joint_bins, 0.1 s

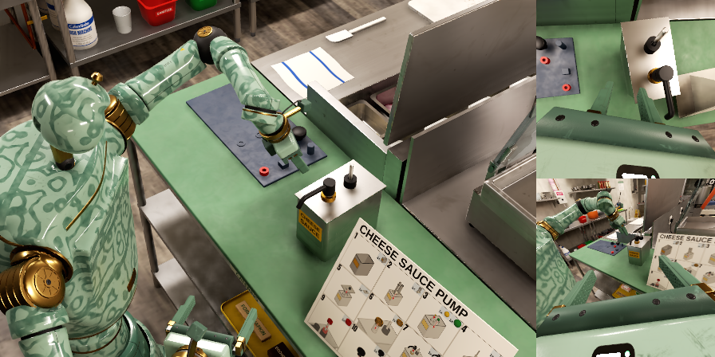R joints 43 46 8 108 -91 104 -72, 436 -249 351, 17 97 -19, 98 -16 11, 110. L joints 120 51 -100 114 -137 109 50, 519 270 236, 42 20 -89, 42 -91 0, 43. Torso joints 328. Base. Camera 641 -960 1450, -11 69 -72, 99 15 -1

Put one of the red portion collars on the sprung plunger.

128 128 128 128 128 128 128 255 127 145 127 143 128 124 122 99 128 128 128 128
